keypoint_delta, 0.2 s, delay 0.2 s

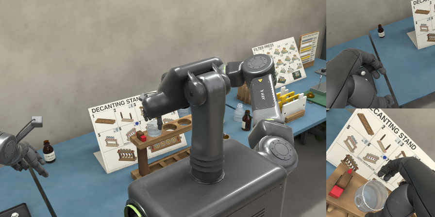R -65 643 1146, -1 100 2, -55 -2 84, 72, tips 15 3 124, 24 90 126, 6 90 125, -10 40 63, -22 40 58. L -373 564 762, 35 91 23, 55 0 -84, 40, tips 15 -19 125, 24 -74 125, 7 -74 125, -10 -40 66, -21 -39 60. Base. Camera 910, -2 45 89, 100 4 0

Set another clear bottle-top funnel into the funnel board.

R516447477502500496497499504t500499500i500500500m500500500r500500503l500500502 L500500499503500497498500505t500500500i500501500m500500500r500500500l500500500 B500500500
